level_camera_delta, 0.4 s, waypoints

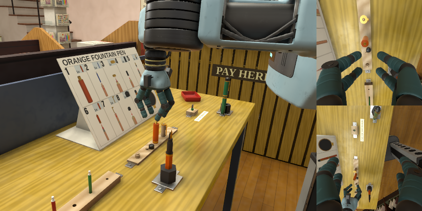R 213 67 903, 0 100 0, 91 0 -42, 112, tips 19 -66 131, 19 66 131, -19 66 131, -19 -66 131. L 0 274 692, 2 100 -1, 85 -2 -52, 29, tips 19 22 131, 19 -22 131, -19 -22 131, -19 22 131. Base. Camera 397, 1 34 94, 100 -4 0

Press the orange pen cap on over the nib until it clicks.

R500500499500500500500t500500500i500500500m500500500 L497523515500501500499t500500499i500500500m500500500r500500500 B500500500
